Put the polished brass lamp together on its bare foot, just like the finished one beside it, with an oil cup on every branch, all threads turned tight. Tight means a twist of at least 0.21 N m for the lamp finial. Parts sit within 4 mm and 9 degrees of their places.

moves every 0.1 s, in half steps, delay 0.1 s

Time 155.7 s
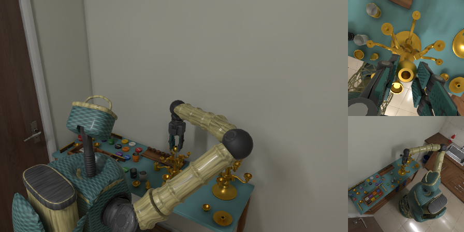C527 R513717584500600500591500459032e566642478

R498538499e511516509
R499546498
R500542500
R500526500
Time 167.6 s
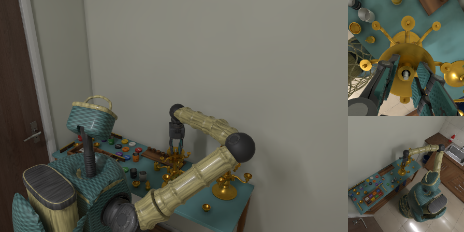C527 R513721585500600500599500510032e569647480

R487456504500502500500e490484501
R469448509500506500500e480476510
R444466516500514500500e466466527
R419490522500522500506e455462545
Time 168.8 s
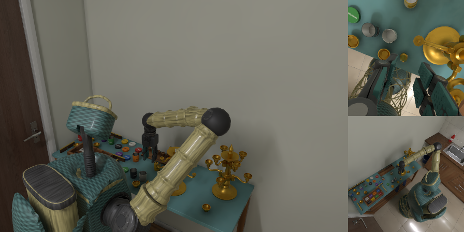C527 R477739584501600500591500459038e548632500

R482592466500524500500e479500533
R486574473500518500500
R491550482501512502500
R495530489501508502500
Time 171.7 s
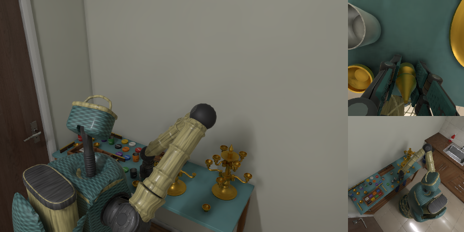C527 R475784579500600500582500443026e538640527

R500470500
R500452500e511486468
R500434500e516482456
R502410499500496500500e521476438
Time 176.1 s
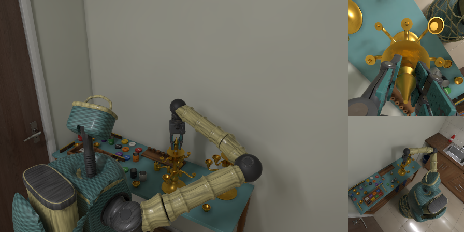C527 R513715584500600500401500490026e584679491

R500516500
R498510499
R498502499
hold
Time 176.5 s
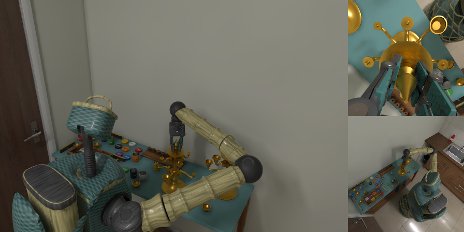C527 R513718584500600500401500490026e585680491

hold
R498500501500524500500e499496498
R498500501500552500500
R498500501500580500500e493474490
R496500501500598500500
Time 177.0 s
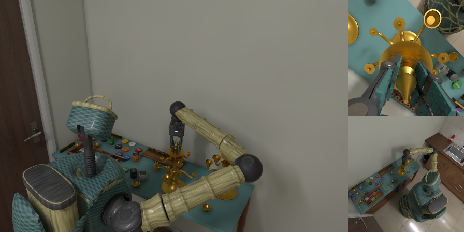C527 R513718584500600500401500516026e585679490

R496500501500608500500e487462485
R496500501498610501500
R496500501498610501500e485460486
R496500501500610500500
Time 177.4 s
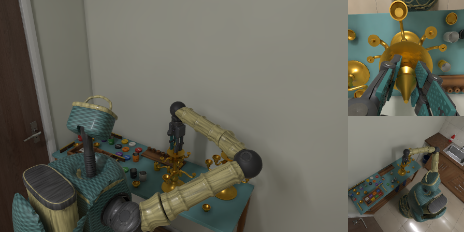C527 R513718584500600500442500582026e582671487

R496500501500610500500e482458487
R496500501500610500500
R496500501498610501500e478456488
R496500501498612501500e476456488
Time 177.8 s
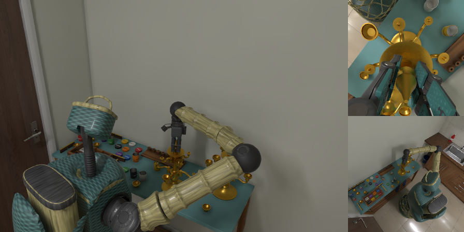C527 R513718584500600500510500600026e578662484

R496500501498612501500
R496500501498610499500e470450490
R496500501498610499500
R496502501498610501500e466452491
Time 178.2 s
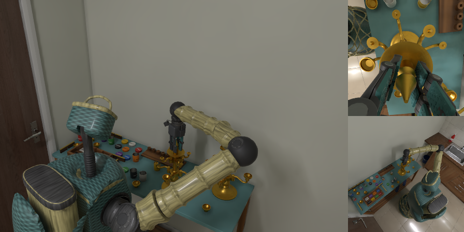C527 R513718584500600500585500552026e572652481

R496502501498610501500
R496502501498612501500e460448491
R496502501498616501500e456448492
R496502501498616501500e450446494
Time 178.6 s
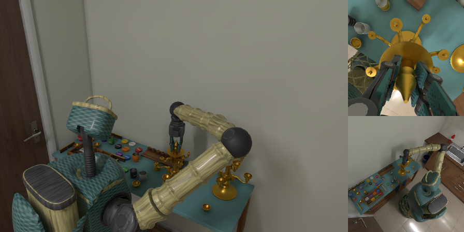C527 R513718584500600500596500472026e564640478

R496502501500616500500
R496502501500614500500e438440495
R498502501498614501500e437444498
R498502501498616501500e427442500
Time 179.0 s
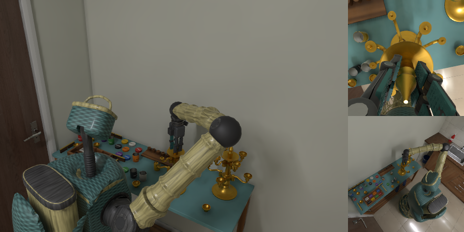C527 R513718584500600501542501409026e553628476

R498502501498616499500e419440501
R498504501499616498500e412442505
R498504501498616499500
R498504501498614499500e398446513
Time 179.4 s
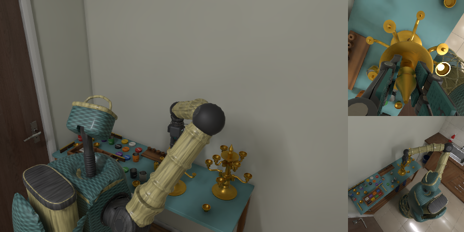C527 R513718584499600501458500409026e536616476

R498504501498608499500
R498504501498590499500e411464518
R498504501498566499500
R498504501498542499500
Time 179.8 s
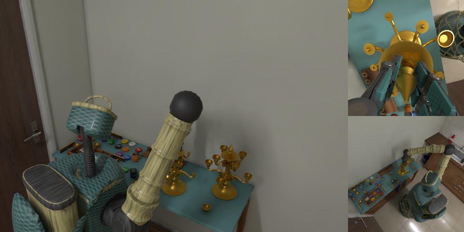C527 R513718584500600501408500461026e516606478

R498504501499520498500e481494508
hold
R498504501500500500500
hold
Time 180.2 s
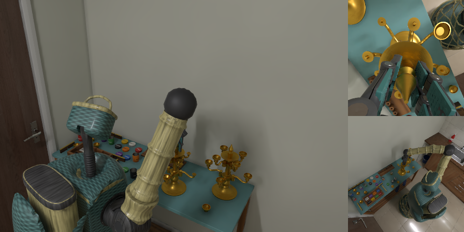C527 R513718584500600500403500474026e511604479

hold
R500498500500500500500
hold
hold
hold
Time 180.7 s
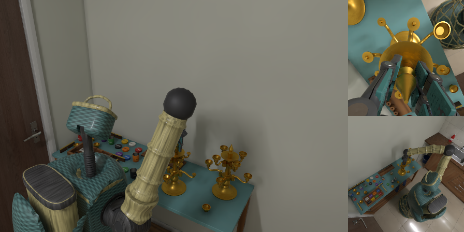C527 R513718584500600500403500475026e510604479

R498500501500498500511
hold
hold
R500500500
R500500500500494500500
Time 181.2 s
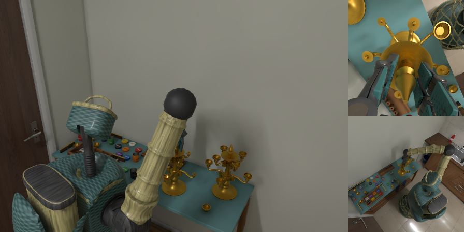C527 R513718584500600500403500475037e510604479

R500502500500472500500
R498504501500446500500e555520494
R500504500500418500500e583534490
R500502500500394500500e601546489
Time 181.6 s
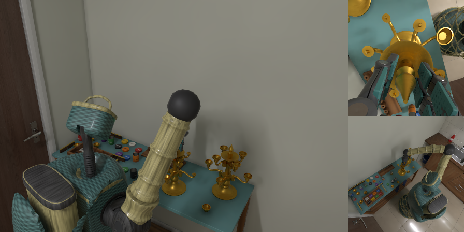C527 R513718584500600500408500461037e516606478

R500500500500386500500
R498500501500386500500e598558494
R498500501500384500500
R500500500499384502500e588562501
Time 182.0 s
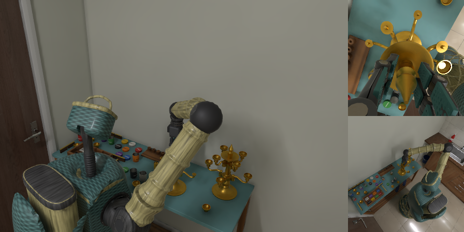C527 R513718584501600500471501404037e537616476

R500500500499386502500e580562504
R498500501500386500500e573562506
R498500501500386500500
R500500500500386500500e559560510
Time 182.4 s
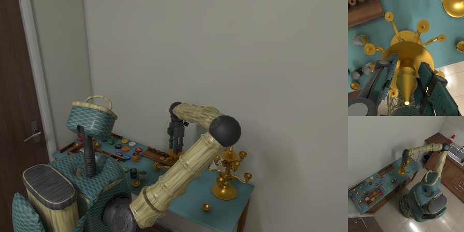C527 R513718584500600500554500416037e554629477

R500502500500386500500
R500502500500384500500e550560513
R498500501498386501500
R498500501498390501500e539554513
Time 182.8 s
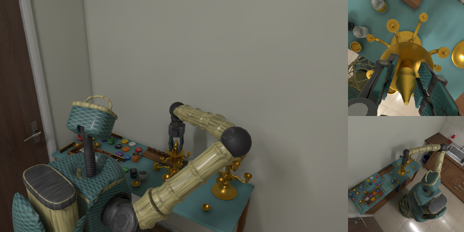C527 R513719584500600500599500486037e565642479

R498500501501390502500
R500502500501390502500e535554513
R500500500500390500500
R498500501500390500500e527548515
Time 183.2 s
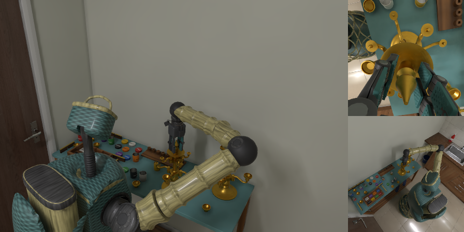C527 R513719584500600500578500563037e573653481

R498500501500390500500
R500502500500390500500e523548516
R498500501500390500500
R498500501500392500500e522546517
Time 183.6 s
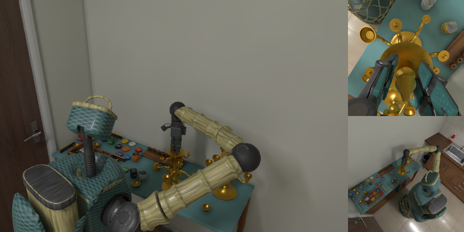C527 R513719584500600500507500600037e578663484

R498500501500392500500
R500502500500392500500e517544516
R500500500500408500500
R500500500500438500500
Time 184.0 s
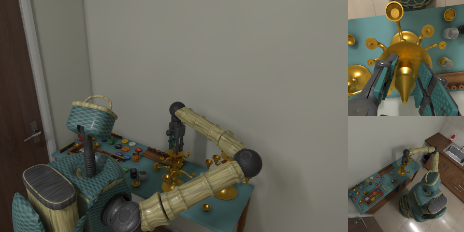C527 R513719584500600500433500574037e582672488

R498500501500468500463
R498500499500488500500
hold
hold
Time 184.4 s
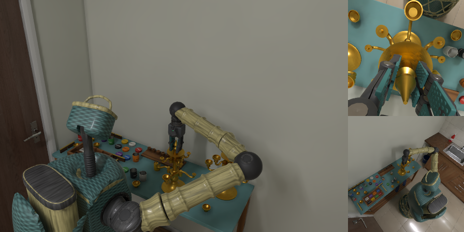C527 R513719584500600500414500551028e583675488

R498500501500514500500e501502502
R498500501500536500500
R498500501500564500500
R498500501500590500500e486466489
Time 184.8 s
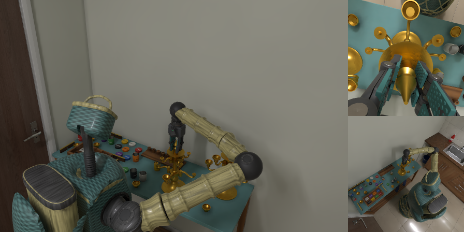C527 R513719584500600500420500560026e583674488

R498500501500606500500
R498500501500610500500e482460487
R498500501498610501500
R498500501498612501500e480458487
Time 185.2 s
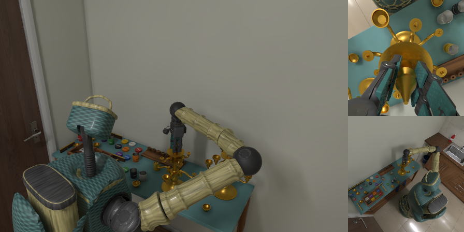C527 R513719584500600500480500598026e580666485

R496500501500610500500
R498500501498608501500e476456488
R498500501498610501500e474456491
R498500501498610501500e472456489
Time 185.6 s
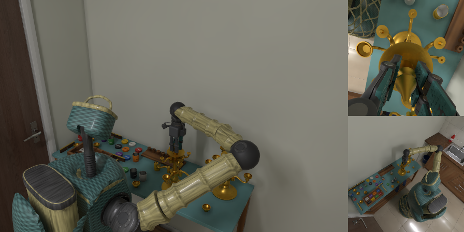C527 R513719584500600500559500581026e575656482

R498500501498610501500e468452491
R496500501498612501500e466450489
R496500501498614501500
R496502501498614501500e457446490
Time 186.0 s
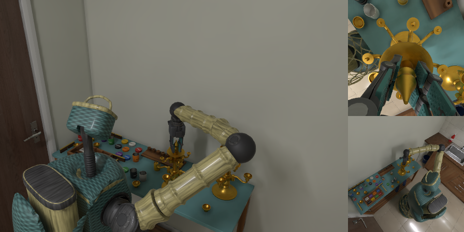C527 R513719584500600501599500511026e568646479

R496502501498616501500e455448490
R498502501498616501500e450444492
R496502501500616500500e442442494
R496502501499616498500
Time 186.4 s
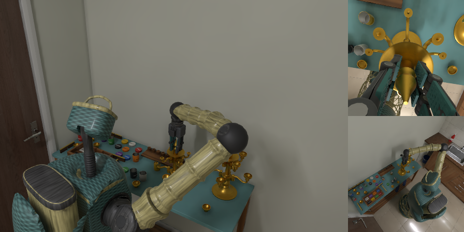C527 R513719584500600500574500432026e558634477

R496502501498616501500e430440497
R496502501498616499500e427442499
R496502501498612499500
R496502501498604499500e418446505
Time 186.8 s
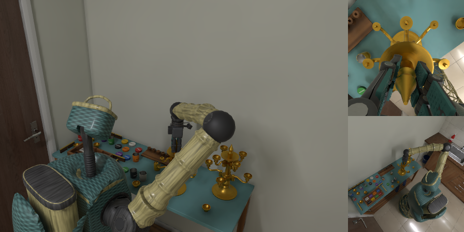C527 R513719584499600501496501400026e544621476

R498502501498590499500
R498502501498562499500e448470507
R498502501498536499500
R498502501500516500500
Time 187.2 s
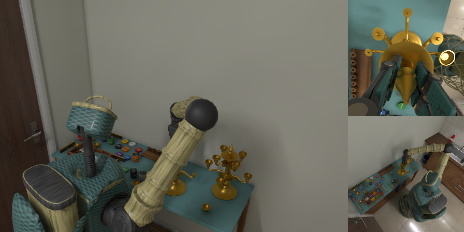C527 R513719584500600500437500423026e529612476

hold
hold
R500500500500500500500
hold
hold
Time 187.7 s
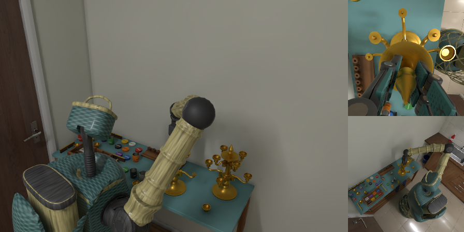C527 R513719584500600500431500428026e527611477

hold
R500500500500500500500
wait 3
R500500500500500500510
hold
hold
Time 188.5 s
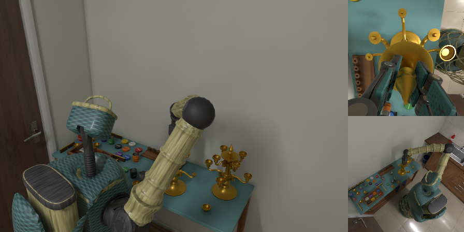C527 R513719584500600500430500428027e527611477

hold
hold
R498500501500482500500
R498502501500458500500
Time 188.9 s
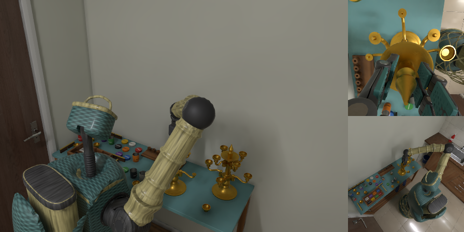C527 R513719584500600500432500427036e527611476

R498502501500430500500e560534499
R498502501500404500500e581550499
R500500500500390500500e587560499
R500500500500386500500
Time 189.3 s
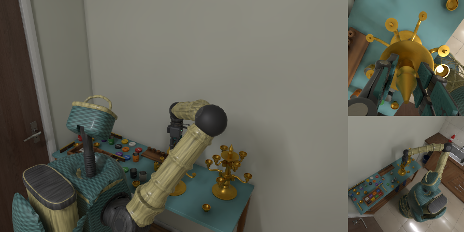C527 R513719584500600500483500401036e538617476

R498500501500386500500e574562505
R498500501500386500500
R500500500498384501500e565562510
R500500500498384501500
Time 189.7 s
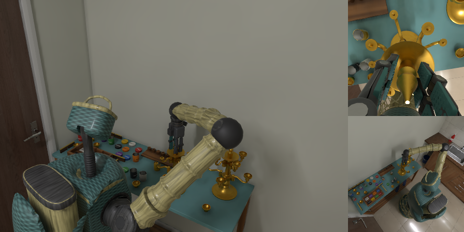C527 R513719584500600500563500423036e554630476

R501502502501386502500e553560511
R498500501501386502500e551560510
R500500500500386500500
R500500500500388500500e537554514
